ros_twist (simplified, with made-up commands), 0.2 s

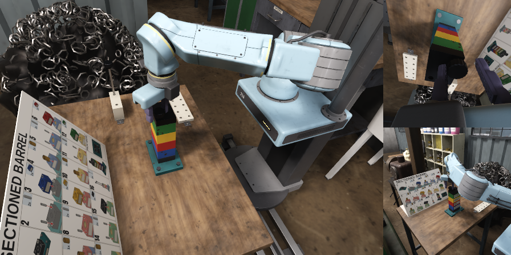R 576 145 228, 0 0 -100, 88 47 0, 41. Base. Camera 707 620 667, -29 -63 -72, -93 35 7

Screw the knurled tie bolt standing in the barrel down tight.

twist: {linear: {x: 0.000, y: 0.000, z: 0.000}, angular: {x: 0.00, y: 0.00, z: 0.06}}
gripper: {position: 0.042}
cmd_vel: {linear: {x: 0.000, y: 0.000}, angular: {z: 0.00}}
